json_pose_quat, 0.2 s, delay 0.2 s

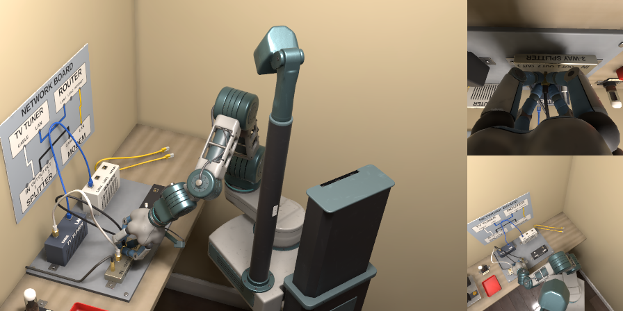R 209 423 63, 44 39 -81, -5 91 41, 14, tips 0 -16 157, 16 0 156, 0 17 157, -15 0 157. Base. Camera -910 912 1312, 64 -47 -61, -55 -83 7
{"arm": {"position": [0.209, 0.423, 0.063], "rotation": [0.226, 0.026, 0.951, 0.209], "gripper": 0.014, "thumb": [0.000, -0.016, 0.157], "index": [0.016, 0.000, 0.156], "middle": [0.000, 0.017, 0.157], "ring": [-0.015, 0.000, 0.157]}, "base": [0.000, 0.000, 0.000]}

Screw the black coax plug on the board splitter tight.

{"arm": {"position": [0.207, 0.425, 0.063], "rotation": [0.255, 0.181, 0.934, 0.174], "gripper": 0.000, "thumb": [0.000, 0.000, 0.149], "index": [-0.004, 0.000, 0.145], "middle": [0.000, -0.005, 0.144], "ring": [0.008, 0.000, 0.144]}}
